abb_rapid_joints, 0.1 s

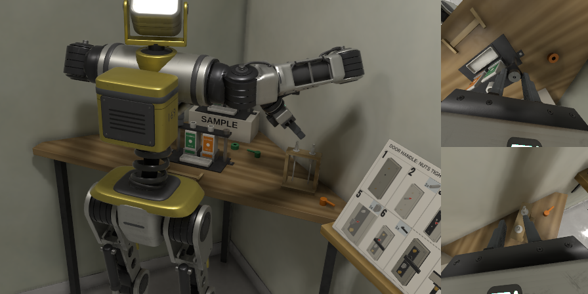R joints 103 54 -128 129 50 -98 -38, 389 -335 200, 33 -61 -72, -88 -47 0, 36. L joints 67 29 -79 91 70 -90 11, 460 111 133, 0 0 -100, 75 66 0, 32. Torso joints 475. Base. Camera -1036 -500 848, 85 26 -45, 31 -95 5
T_ROB_R: MoveAbsJ [103.0,53.5,-127.6,128.9,50.2,-98.3,-38.1], vmax, fine, tool0;
T_ROB_R: g_MoveTo 36.0;
T_ROB_L: MoveAbsJ [67.0,29.3,-78.5,91.4,69.9,-90.3,11.1], vmax, fine, tool0;
T_ROB_L: g_MoveTo 32.2;
Set_torso [475.4];
Set_base [0.0,0.0,0.0];

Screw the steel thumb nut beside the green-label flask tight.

T_ROB_L: MoveAbsJ [65.0,28.9,-75.8,91.3,68.3,-92.0,37.4], vmax, fine, tool0;
Set_base [0.0,-0.1,0.0];
